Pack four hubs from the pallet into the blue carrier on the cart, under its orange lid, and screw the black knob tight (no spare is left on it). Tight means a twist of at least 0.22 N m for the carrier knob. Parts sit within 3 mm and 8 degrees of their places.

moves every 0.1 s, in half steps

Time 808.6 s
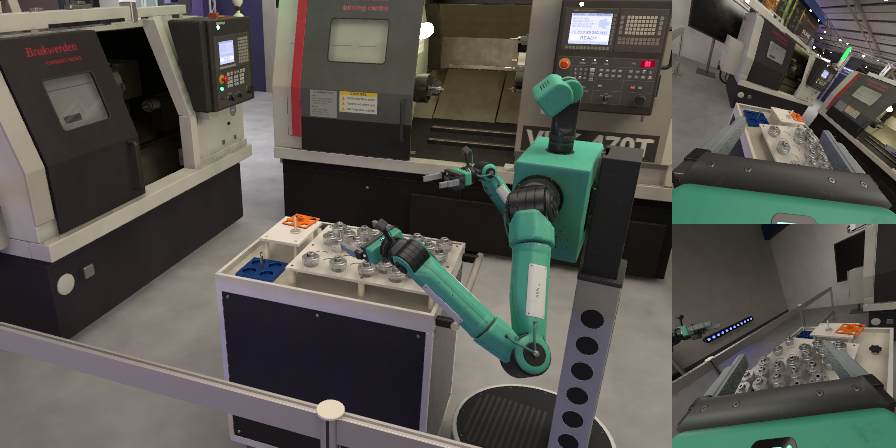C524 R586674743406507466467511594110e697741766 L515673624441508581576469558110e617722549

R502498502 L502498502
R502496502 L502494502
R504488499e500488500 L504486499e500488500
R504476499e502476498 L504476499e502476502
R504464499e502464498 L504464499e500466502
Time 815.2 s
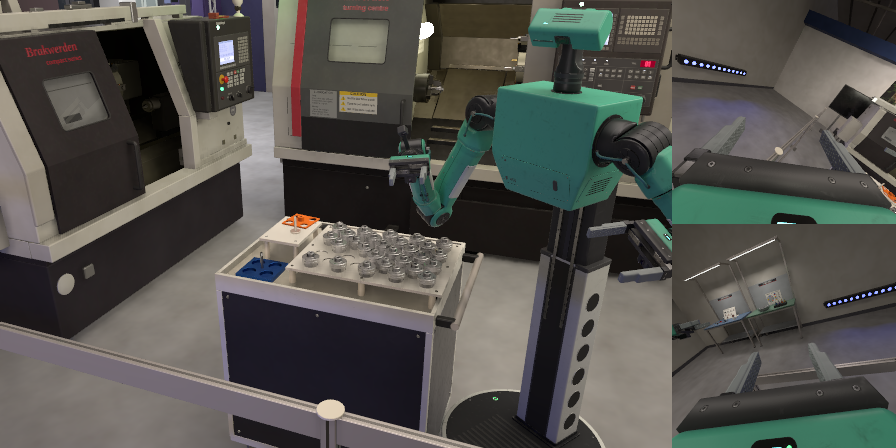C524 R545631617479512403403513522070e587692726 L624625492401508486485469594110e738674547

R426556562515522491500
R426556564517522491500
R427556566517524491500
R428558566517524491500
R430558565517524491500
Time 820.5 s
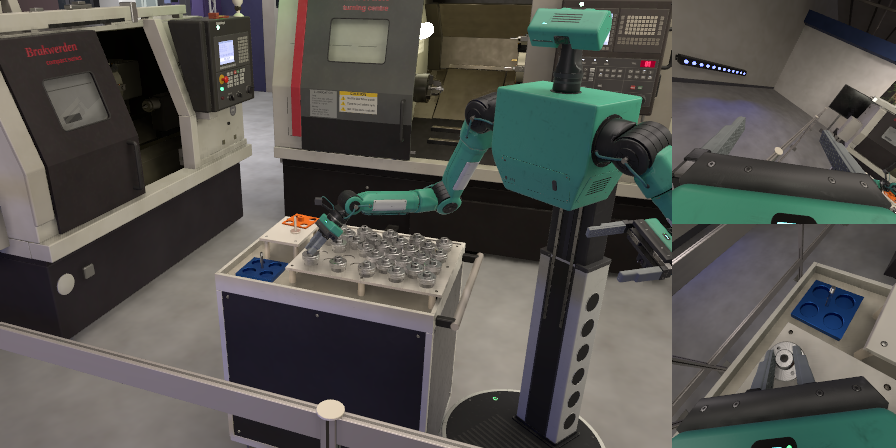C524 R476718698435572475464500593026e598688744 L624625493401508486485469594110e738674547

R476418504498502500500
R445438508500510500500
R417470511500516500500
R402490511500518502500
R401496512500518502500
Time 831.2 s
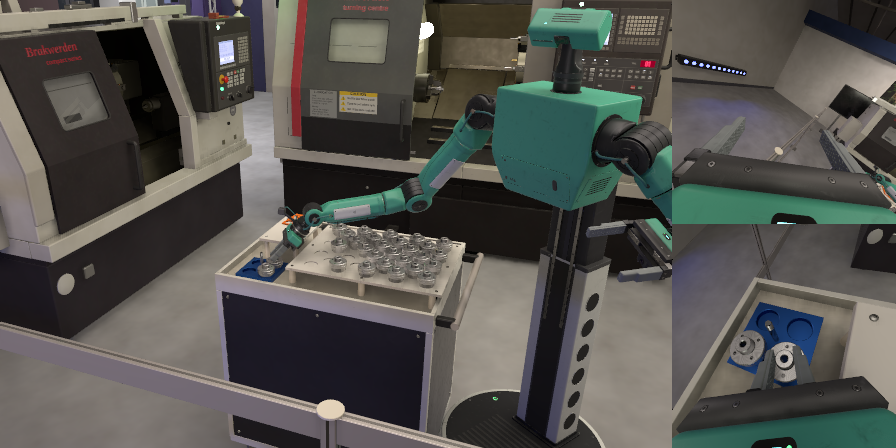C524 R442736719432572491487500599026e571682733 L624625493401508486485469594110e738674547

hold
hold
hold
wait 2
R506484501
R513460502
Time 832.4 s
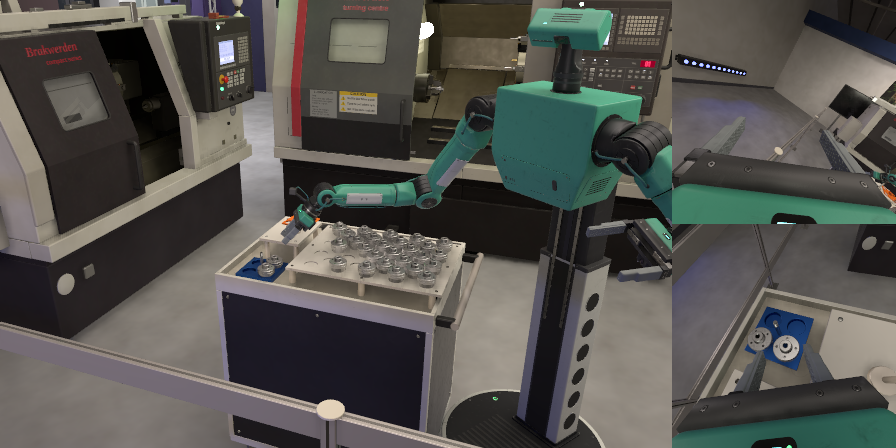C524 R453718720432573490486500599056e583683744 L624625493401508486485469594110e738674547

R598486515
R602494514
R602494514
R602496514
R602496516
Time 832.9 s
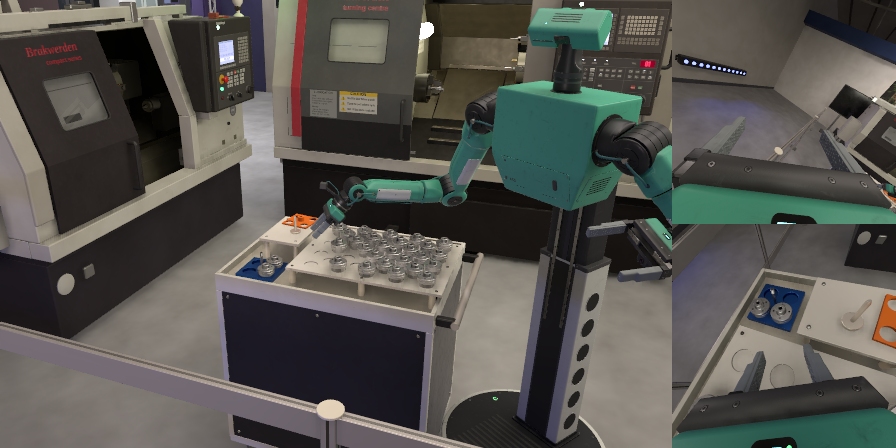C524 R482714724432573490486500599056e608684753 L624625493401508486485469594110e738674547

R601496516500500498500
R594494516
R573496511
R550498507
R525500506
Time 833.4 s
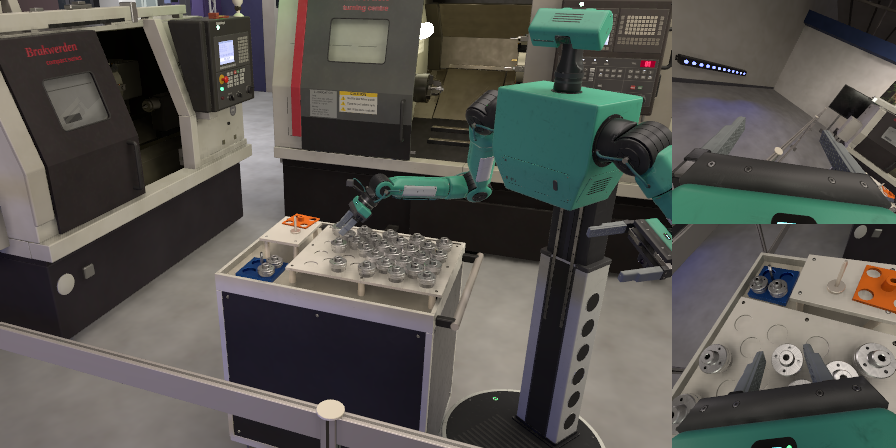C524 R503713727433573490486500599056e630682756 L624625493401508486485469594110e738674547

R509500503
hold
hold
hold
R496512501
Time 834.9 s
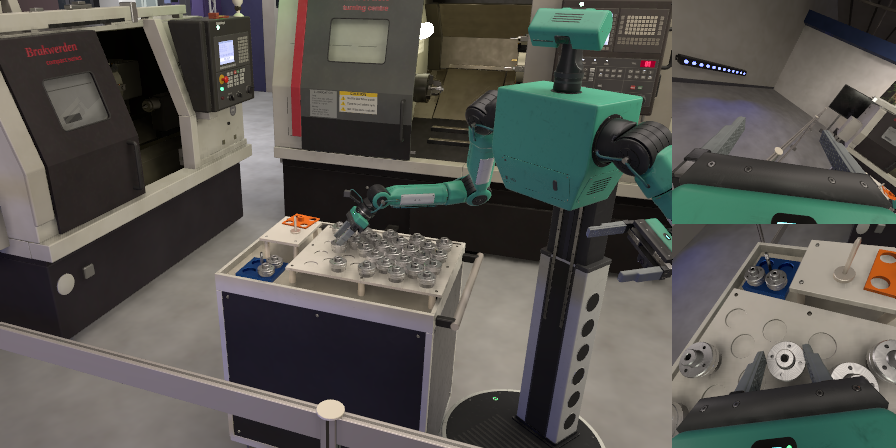C524 R501723727433573491486500599044e628684753 L624625493401508486485469594110e738674547

R500498502500500500460
R500500502500500500474
hold
hold
R500476502
R498448500
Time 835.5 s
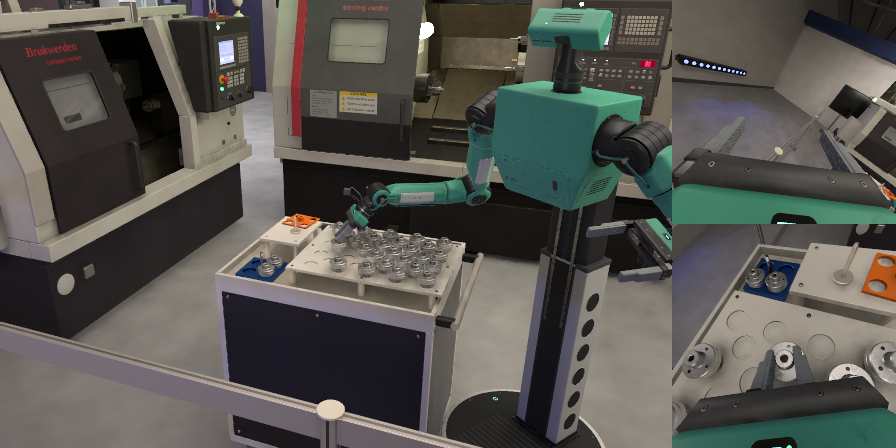C524 R500721727433574491486500599026e627684754 L624625493401508486485469594110e738674547

R485424497
R466418494
R435442487
R407476482
R395494478
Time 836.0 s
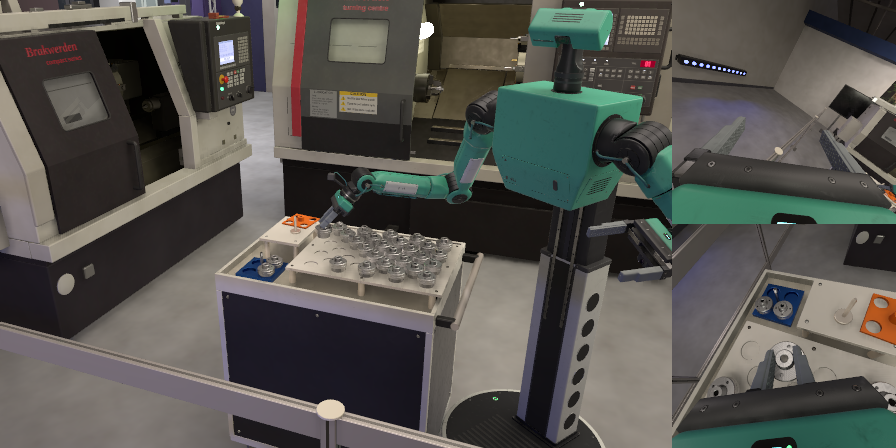C524 R484706723433574491486500599026e611683755 L624625493401508486485469594110e738674547

R394496476
R396496478
R398496478
R398496478
R398496478
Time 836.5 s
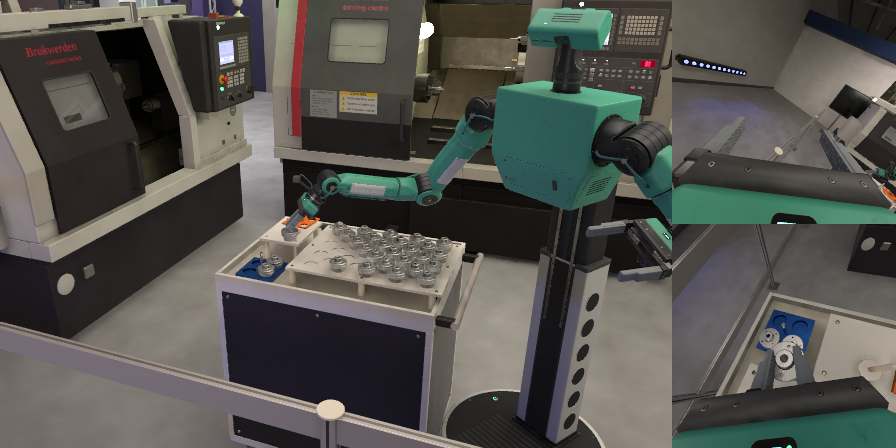C524 R454706716433574490486500599026e582681746 L624625493401508486485469594110e738674547

R398496478
R398496478
R398498476
R402504477
R421528480
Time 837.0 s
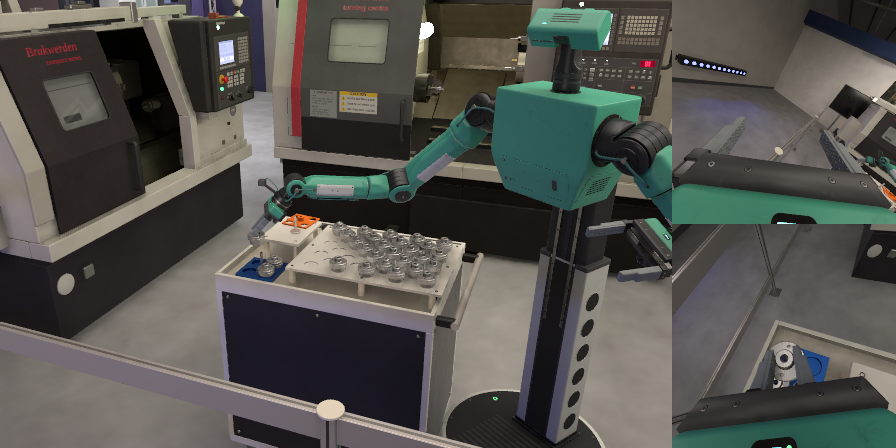C524 R426708710433574490486501599026e556673732 L624625493401508486485469594110e738674547

R447554485e447472453
R474574492e468484467
R494578499
R504570499
R506550499
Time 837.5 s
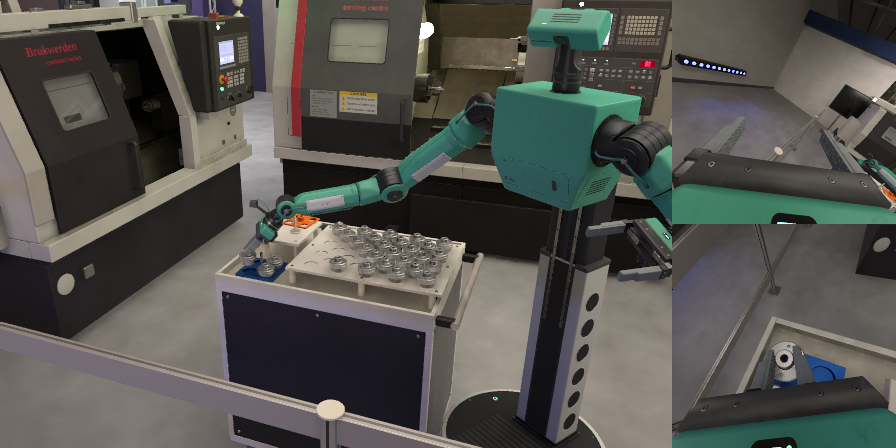C524 R420726709433574490486501599026e548669723 L624625493401508486485469594110e738674547

R506526499
hold
R504498499
hold
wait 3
R504496499
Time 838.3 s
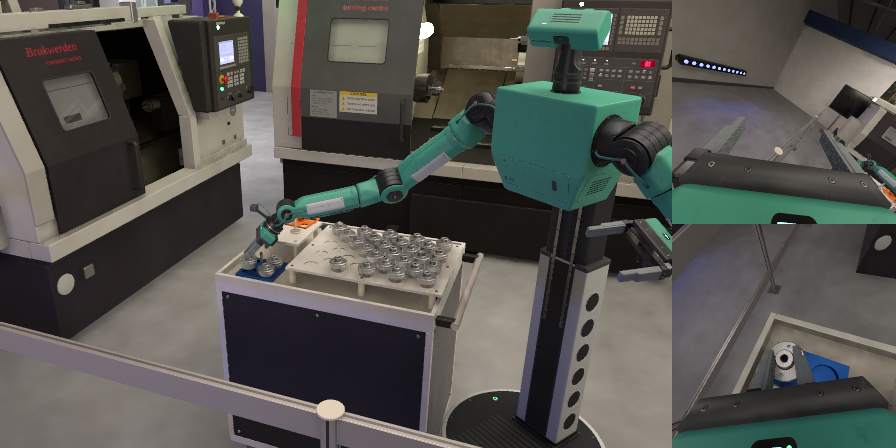C524 R420730709433574490486501599026e548669721 L624625493401508486485469594110e738674547

hold
hold
hold
R504506499
R504516499
R504518499
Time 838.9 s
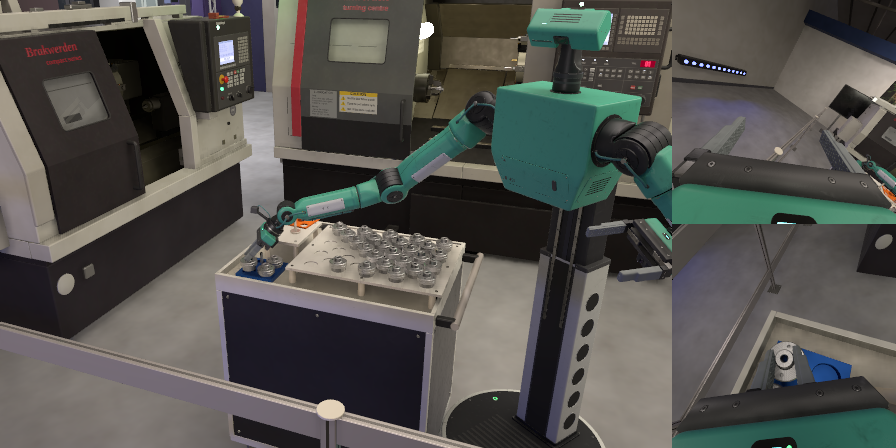C524 R420732708433574490486501599026e548669720 L624625493401508486485469594110e738674547

R502516502
R502518502
R504518499
R504508499
hold
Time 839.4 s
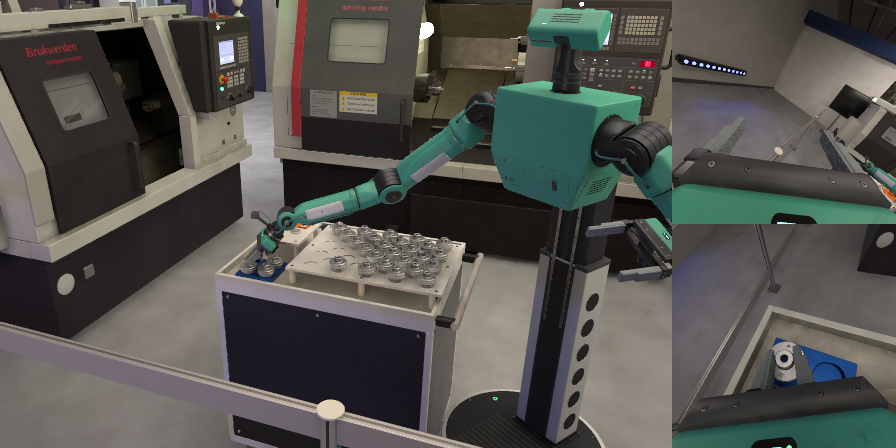C524 R420736709433573490486501599026e546668718 L624625493401508486485469594110e738674547

R504502501502500500500
hold
hold
R504504501500500498512
hold
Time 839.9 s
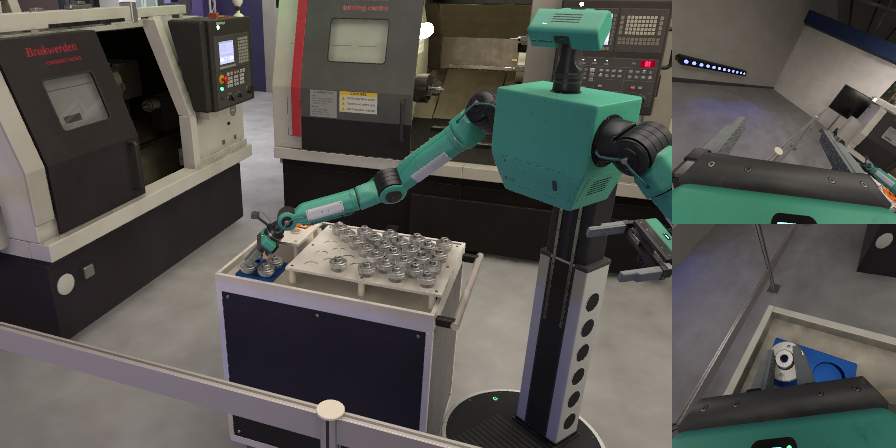C524 R420736709433573490486500599026e546668718 L624625493401508486485469594110e738674547

hold
R504502499
hold
hold
R506482501
R513458502
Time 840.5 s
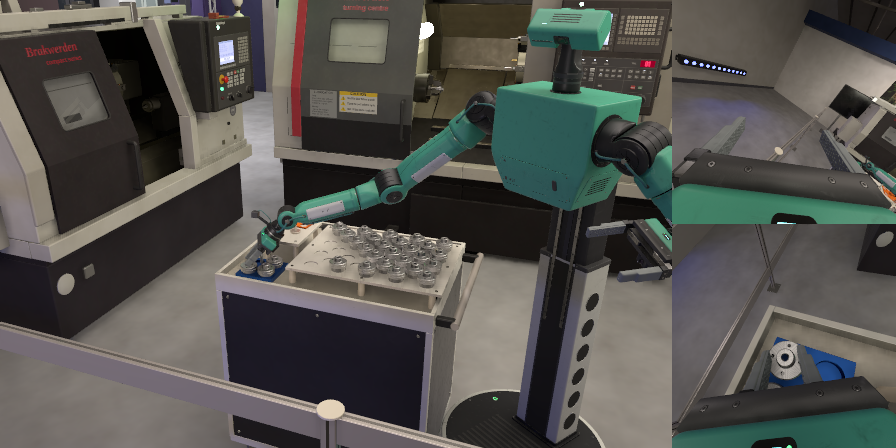C524 R421734708433574491486500599038e547669719 L624625493401508486485469594110e738674547

R521428502
R533416502500498500518e541520547
R554426494500496500500e552524552
R575444487500492500500e564524560
R590468480498490500500e571526558
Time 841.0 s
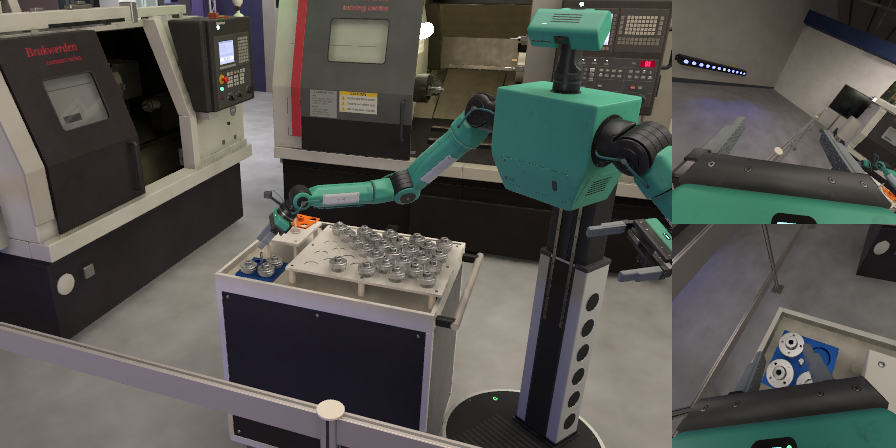C524 R435716707433574488482500598056e560675734 L624625493401508486485469594110e738674547

R598488478498488500500e574524552
R600494478500488500500e576520547
R599494476500488500500e573516542
R599496476500488500500e572514540
R601496476500488500500e572510538
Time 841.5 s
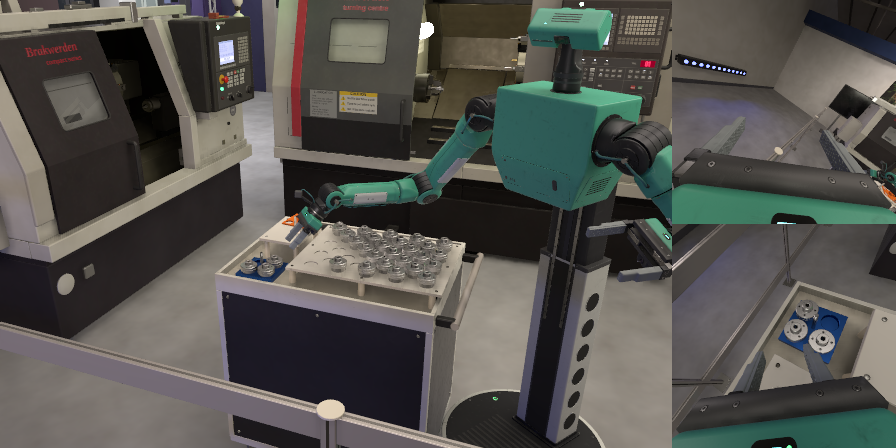C524 R462714700435573481472499596056e581680747 L624625493401508486485469594110e738674547

R601498476500488498500e571506534
R599498476498488498500e570504530
R599496476498488500500
R600496478500488500500
R600496478500488498500
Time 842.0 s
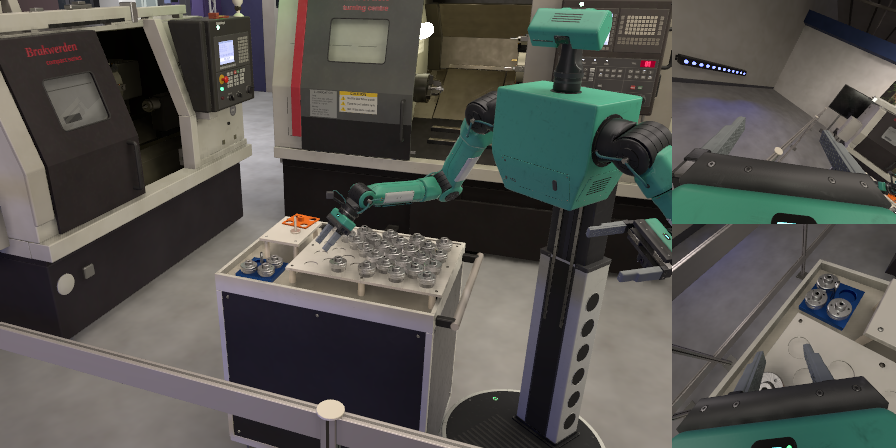C524 R490713694437574474462500592056e601681756 L624625493401508486485469594110e738674547

R594496479500488498500
R572498483500492500500
R547498490500494500500
R523498494
R508500499
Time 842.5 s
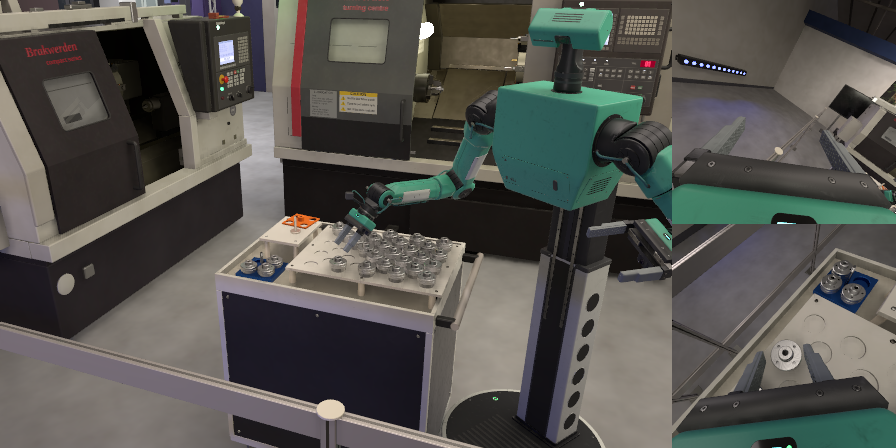C524 R504713690439574471456500590056e613680760 L624625493401508486485469594110e738674547

R502500502
hold
hold
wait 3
R500500502
hold
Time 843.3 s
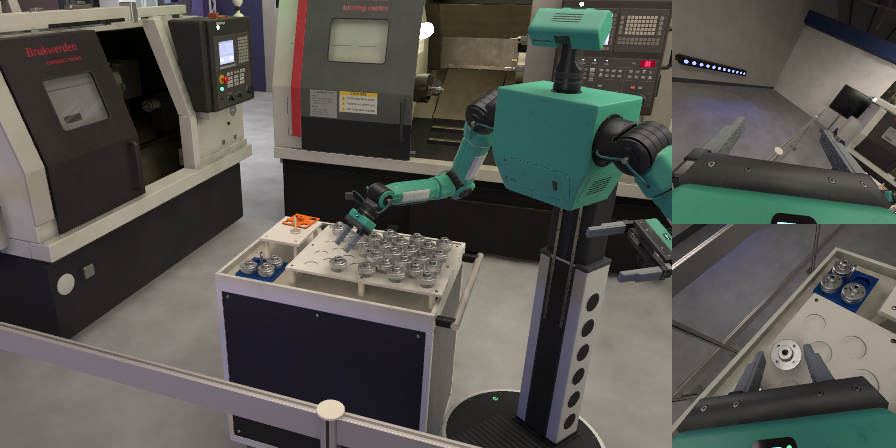C524 R504713691439574471456500590056e613680760 L624625493401508486485469594110e738674547

R500500502
hold
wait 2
R496510499
R489524496
R486532492
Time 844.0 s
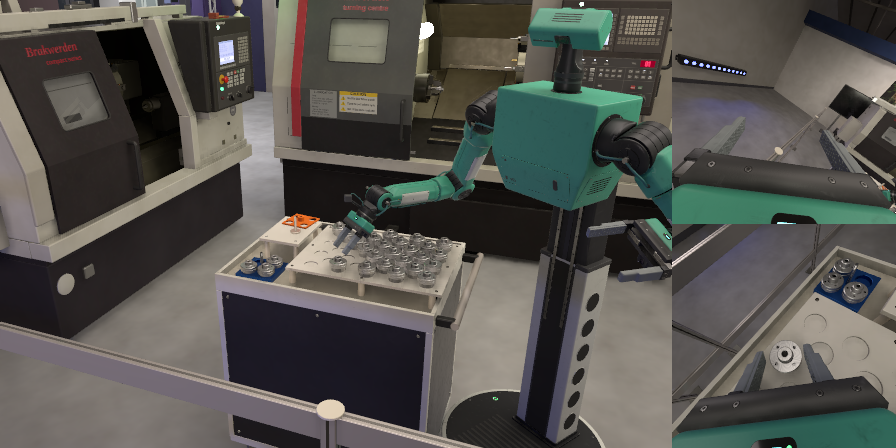C524 R502716690439574471456500590056e612681758 L624625493401508486485469594110e738674547

R489534494
R491528496
R495522497
R498512500
hold
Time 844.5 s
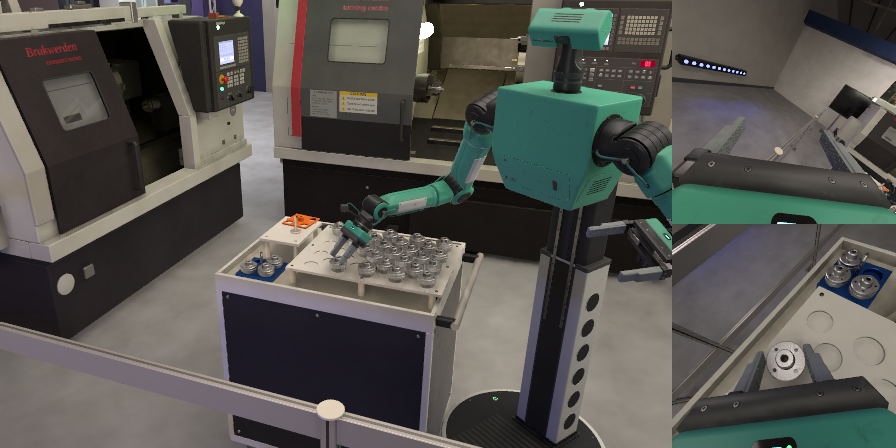C524 R500723689439574471456500590056e611683755 L624625493401508486485469594110e738674547

hold
R500500502500500500460
R500500502500500500460
R500500502500500500460
R500500502500500500471
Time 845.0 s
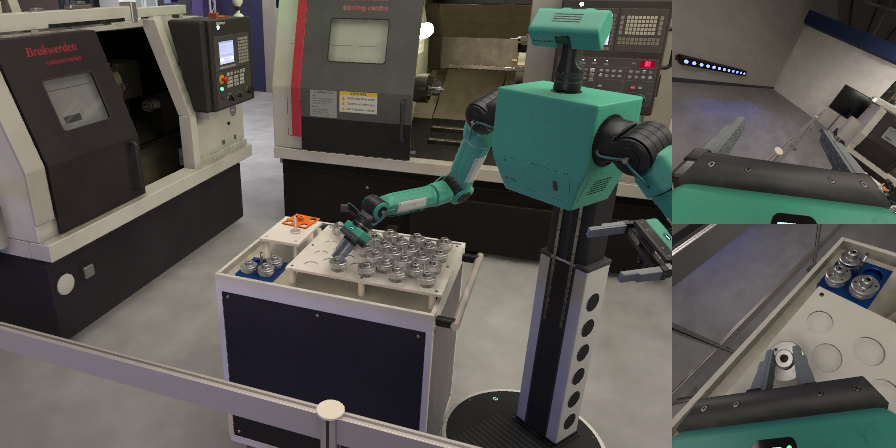C524 R500723689439574470456500590026e611683755 L624625493401508486485469594110e738674547

hold
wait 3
R500476502
R498450502
R485424509500502502500
R471416517498504502500
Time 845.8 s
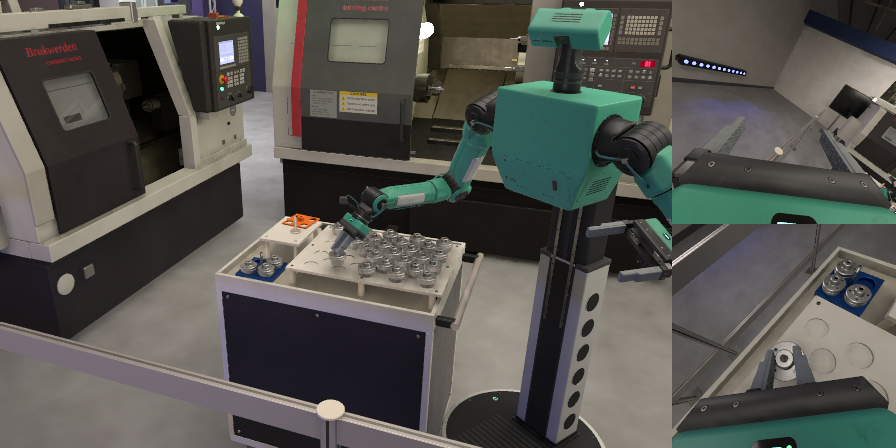C524 R498714689439574471457500590026e608681757 L624625493401508486485469594110e738674547

R443442531498508500500
R416476543500510500500e435486501
R403494548500512500500e432488496
R403498550500512502500
R407496549500512502500
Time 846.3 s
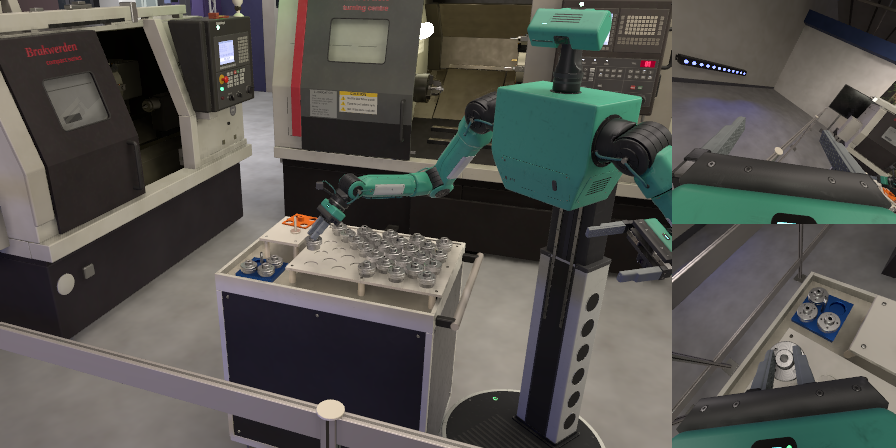C524 R476707700437574476465500594026e592678757 L624625493401508486485469594110e738674547

R410494551500512500500
R408496551500512500500
R405496550500514502500
R407498547500514502500
R407498549500512502500
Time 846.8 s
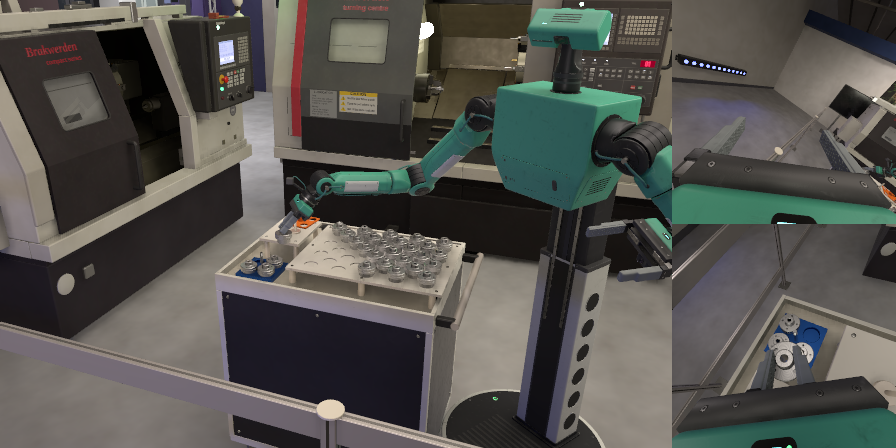C524 R450707713434574484477500597026e574674751 L624625493401508486485469594110e738674547

R407498549500512500500
R413506546502512500500
R429528537502510502500
R452554527500508502500
R476572514
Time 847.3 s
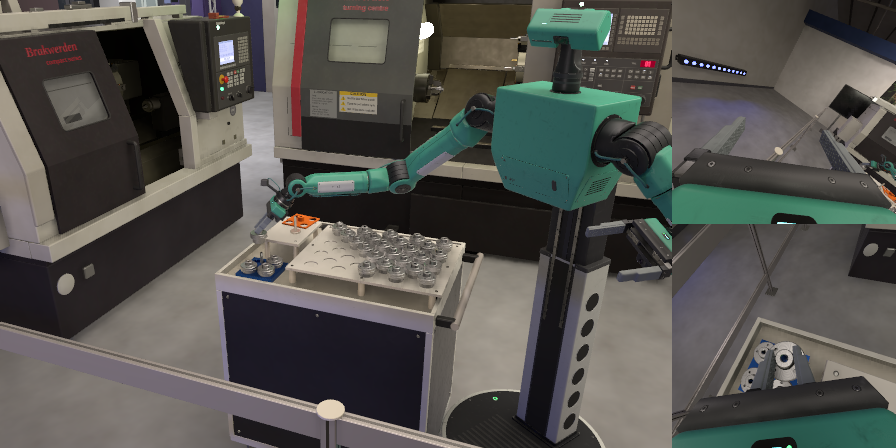C524 R429712724433574490485500599026e557668740 L624625493401508486485469594110e738674547

R494578503
R504568497
R506548499e493510471
R506524499
hold
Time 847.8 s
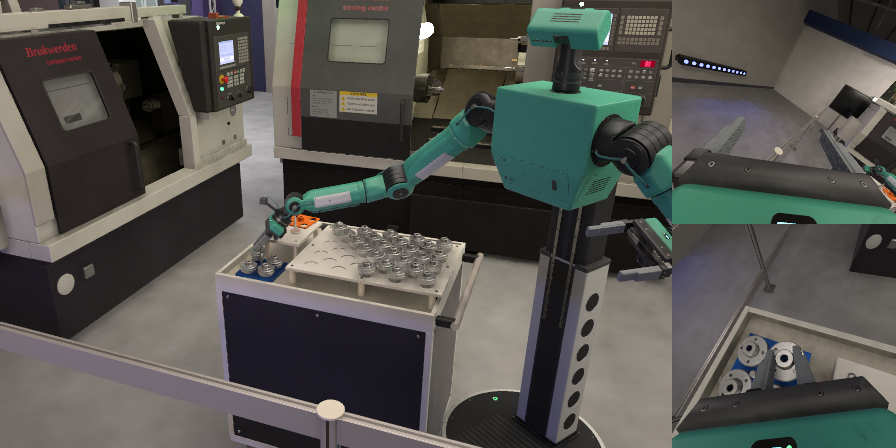C524 R426730725433574490487501599026e555670733 L624625493401508486485469594110e738674547

hold
hold
hold
R502498500
hold
R502506500
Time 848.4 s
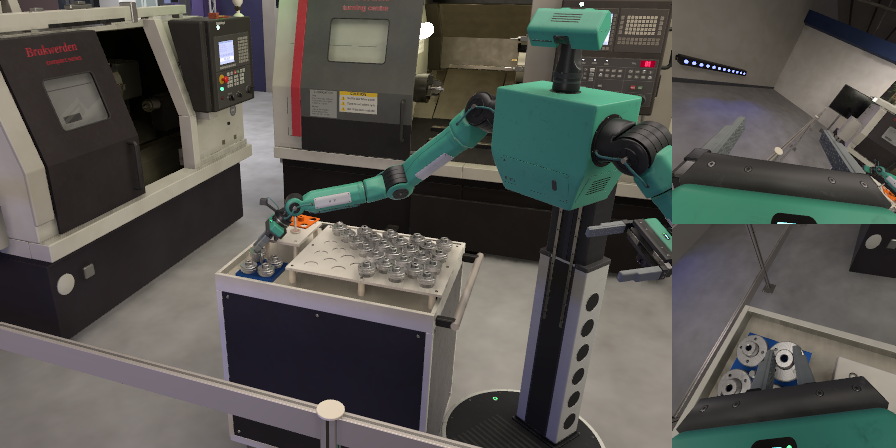C524 R426730725433574491487500599026e554670733 L624625493401508486485469594110e738674547

R504514497
R504520497
R502518500
R502518502
R504518499
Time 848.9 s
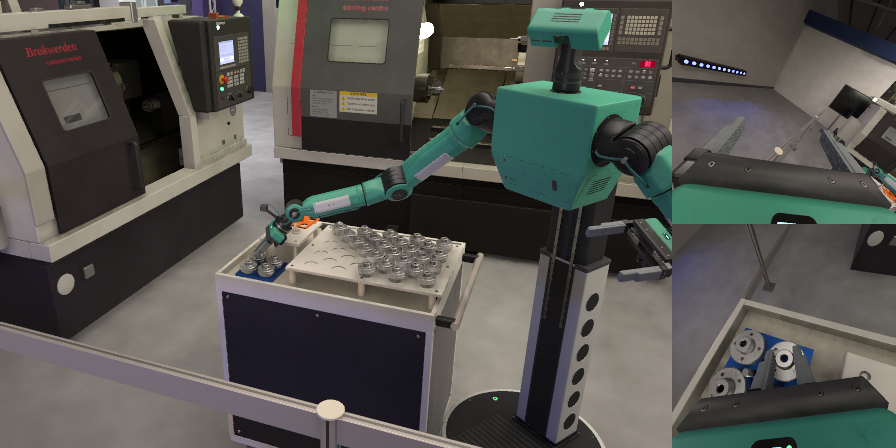C524 R426736724433574490487501599026e553670730 L624625493401508486485469594110e738674547

R504508499
hold
hold
hold
R504504501502500498512
hold
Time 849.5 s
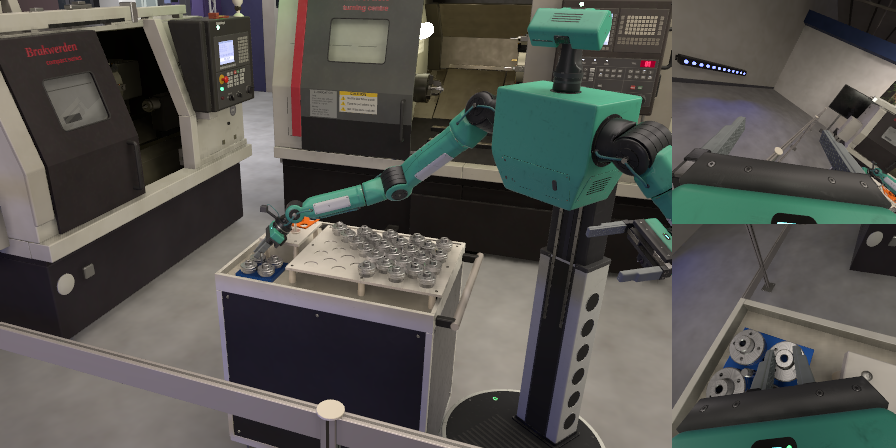C524 R426736724433574491487500599035e553670730 L624625493401508486485469594110e738674547

hold
R502504500
hold
hold
R505480503
R507452507
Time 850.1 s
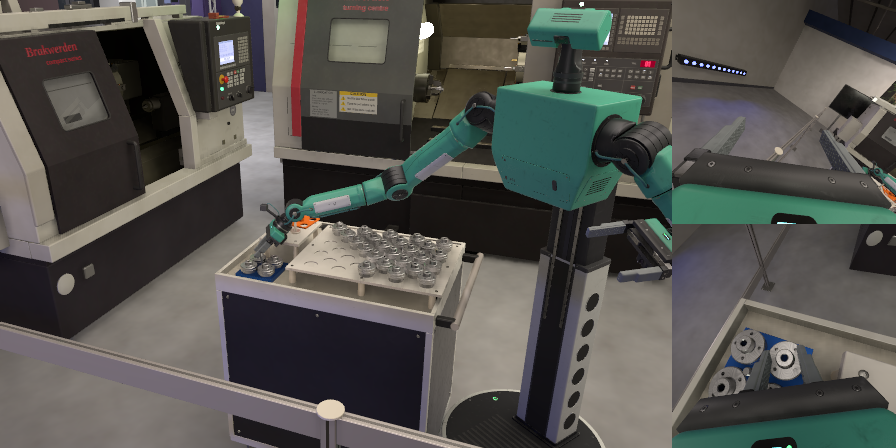C524 R427735724433574491487500599038e553670731 L624625493401508486485469594110e738674547

R508416513
R513398516498500500518e523492549
R521394529e526488556
R532404541e532484563
R545428561500502502500e543486569
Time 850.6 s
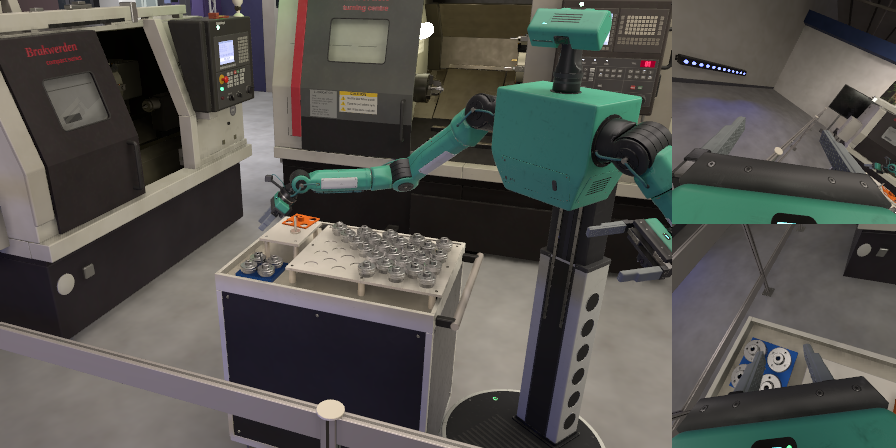C524 R433708732433574491487500599056e561668746 L624625493401508486485469594110e738674547

R557454579500504502500e557490571
R565478588498506502500e565492566
R567492592498506502500e569494559
R569500591500506502500e570496552
R569498589500506502500e569496546
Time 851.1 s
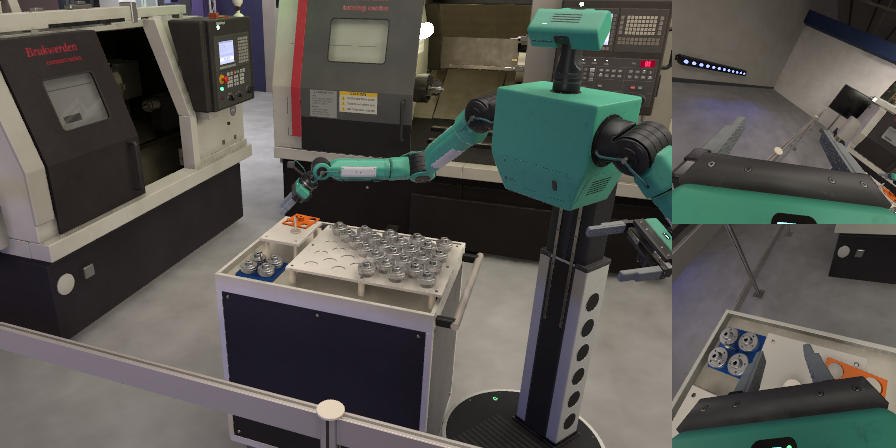C524 R450704756431572495492500600056e579666764 L624625493401508486485469594110e738674547

R567498590500506502500e568494539
R567500592500506502500e567494533
R567504590500506502500e566496527
R562510582500506502500e558500520
R544524555
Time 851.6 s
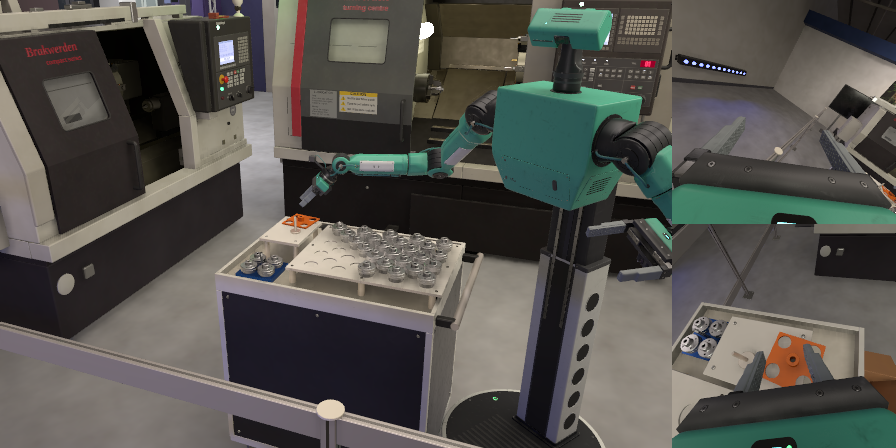C524 R466705778430571498497500600056e597665772 L624625493401508486485469594110e738674547

R523532528500502500500
R508522511500502500500
hold
hold
hold
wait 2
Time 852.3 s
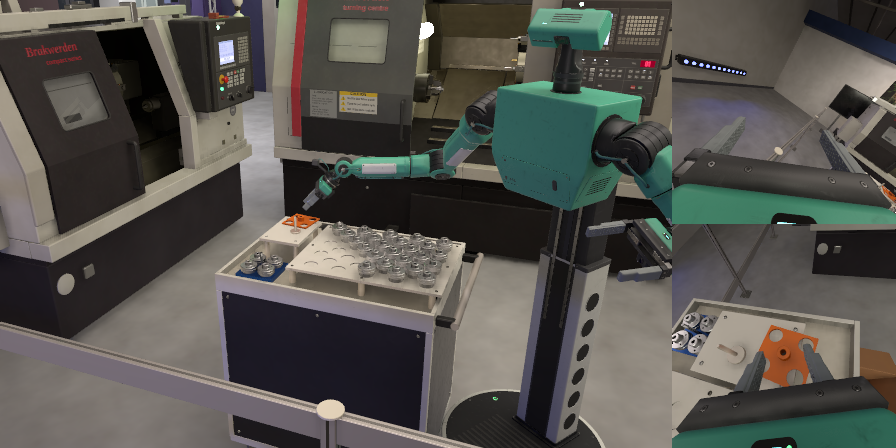C524 R469710782430571499498500600056e600666772 L624625493401508486485469594110e738674547

hold
R504498497
hold
hold
R502496502
hold
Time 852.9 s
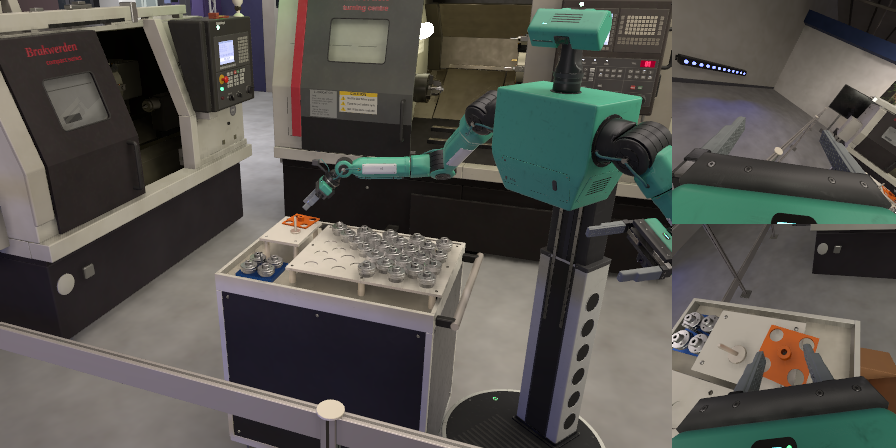C524 R469710781430571499498500600056e600666772 L624625493401508486485469594110e738674547

R498506500
R489522498
R483534495
R481542495
R483542495
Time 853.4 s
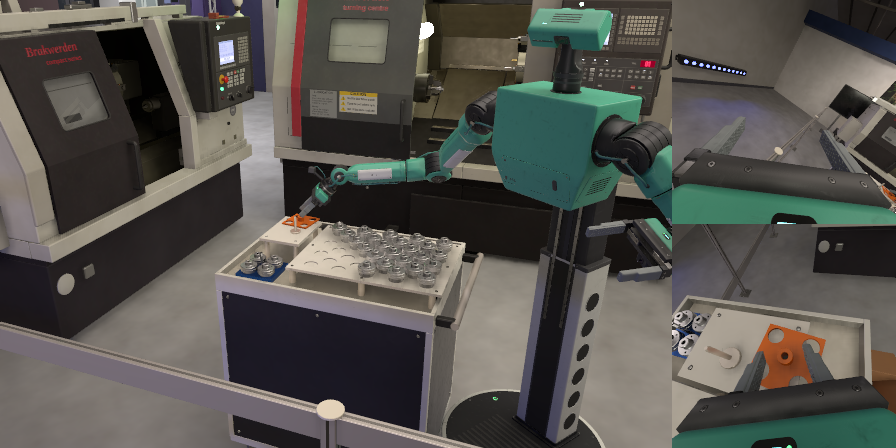C524 R464719780430571499498500600056e595668769 L624625493401508486485469594110e738674547

R487532498
R494520501
hold
hold
R504498499500500500460
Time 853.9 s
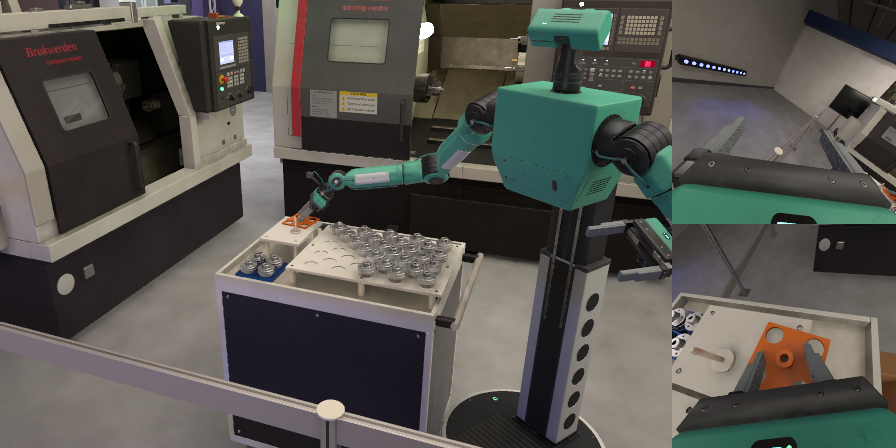C524 R463723780429571499498500600056e592669767 L624625493401508486485469594110e738674547

R502498500500500500460
R502498500500500500460
R502498500500500502476
hold
R502498500500500500500
hold
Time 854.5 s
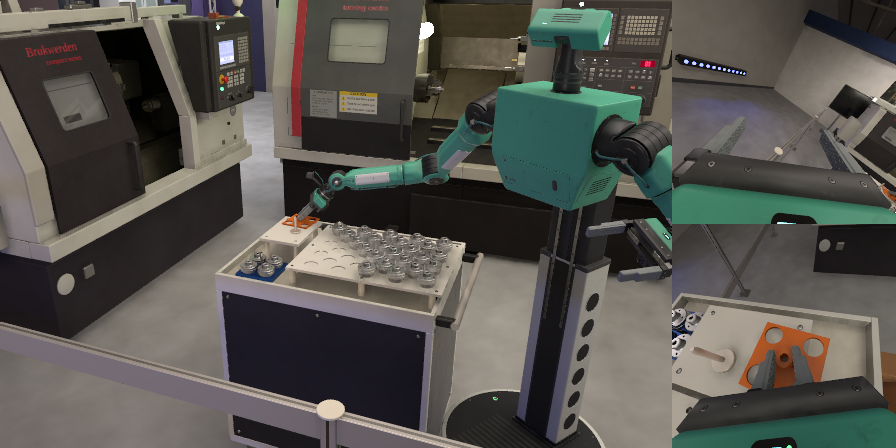C524 R463723780429571499498500600024e592669767 L624625493401508486485469594110e738674547

hold
R502476502
R502450502
R500422500
R499410492
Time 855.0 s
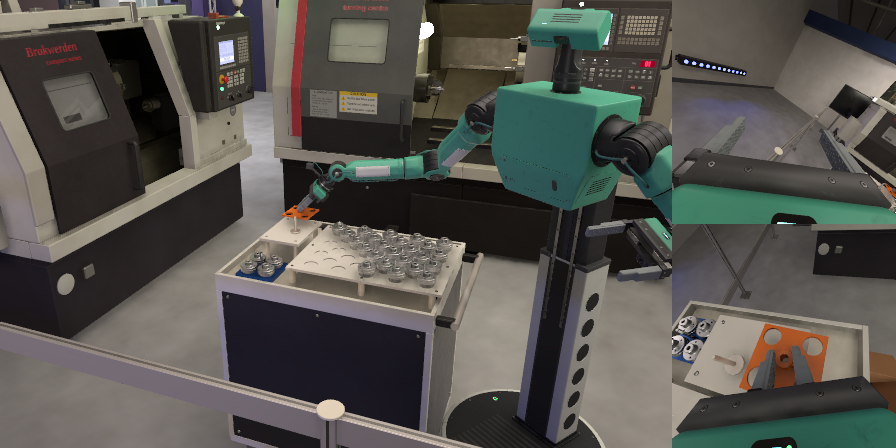C524 R463711780429571499498500600024e594666770 L624625493401508486485469594110e738674547

R486418468
R473440440500498500500e474496492
R461466420500496500500
R457488410500496500500
R457498408500496502500
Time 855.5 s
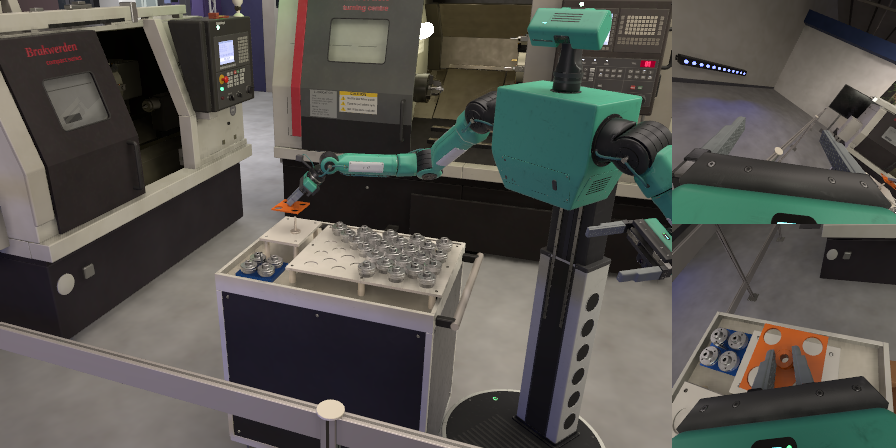C524 R453701761430571498496500600024e586665768 L624625493401508486485469594110e738674547

R459496408498496502500
R461496407498496500500
R461496407500496500500
R459496408500496500500
R457496408500496500500
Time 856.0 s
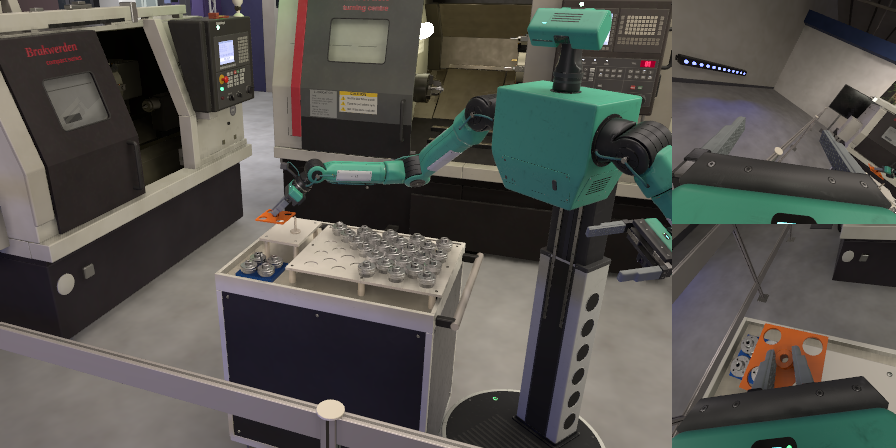C524 R442701736430571495493500600024e573668757 L624625493401508486485469594110e738674547

R459498408500496500500
R461504409500494502500
R468524422
R475544438498496500500
R485562462498496500500e485520452
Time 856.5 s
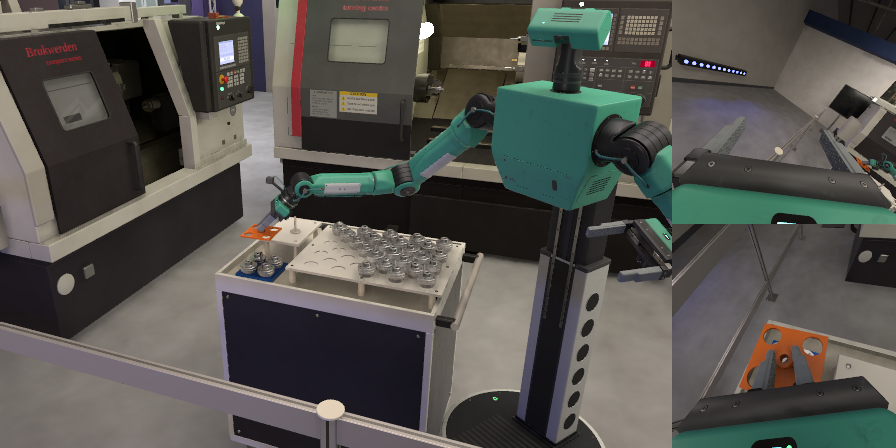C524 R432708715430571492489500599024e561671742 L624625493401508486485469594110e738674547

R495570483500496500500
R501562496
R504542501500498502500
R504522501
hold
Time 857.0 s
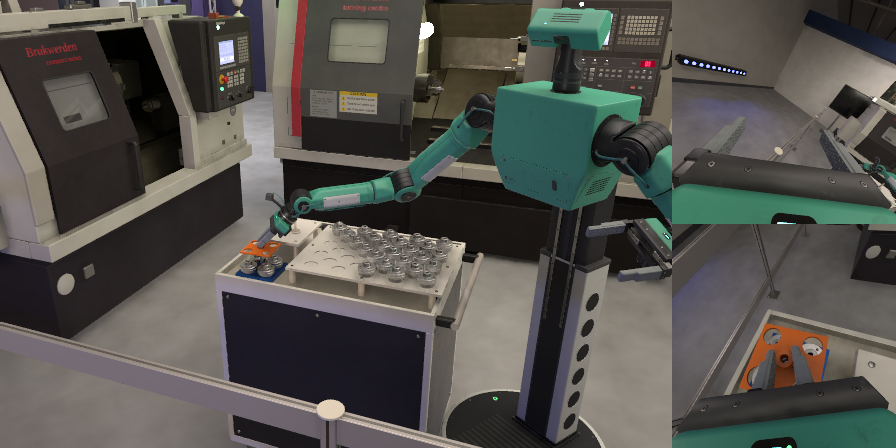C524 R431721714430570491487500599024e561674737 L624625493401508486485469594110e738674547

hold
hold
R504500501500508500500
R504502501500516500500
R504508499500512500500
R502512500
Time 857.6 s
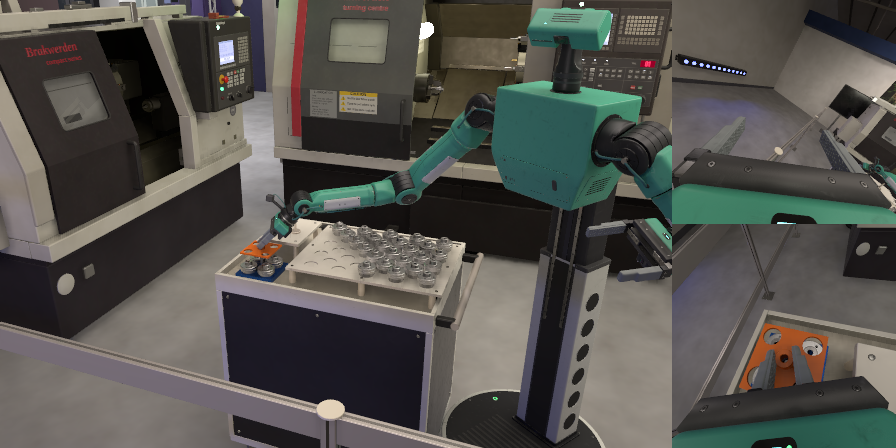C524 R432722714429571495494500600024e561676734 L624625493401508486485469594110e738674547

R502520500
R502524502
R502524500
R502526500
R502524500
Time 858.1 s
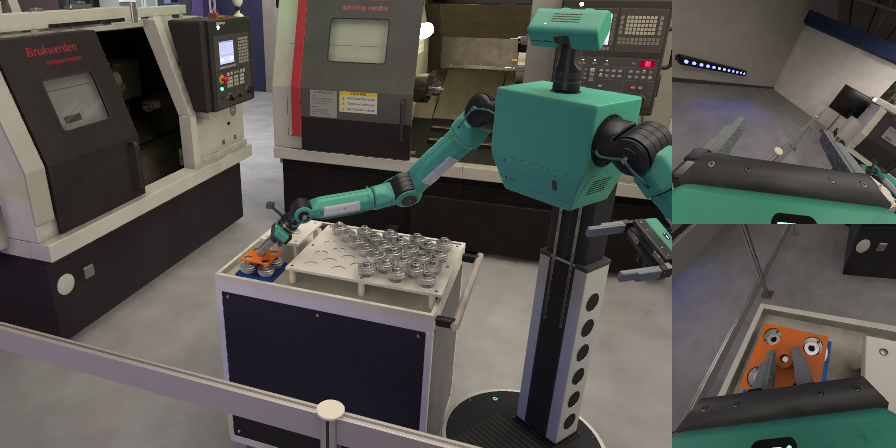C524 R431728714429570496495500600024e561677731 L624625493401508486485469594110e738674547

R504522499
R504520499
R504520499
R504512499
hold
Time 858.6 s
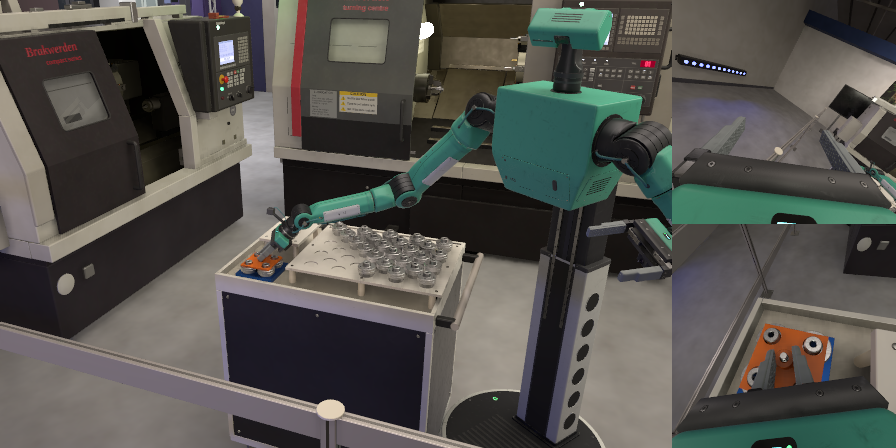C524 R431734714429570496495500600024e560677729 L624625493401508486485469594110e738674547

hold
hold
R504508499500500498516
hold
hold
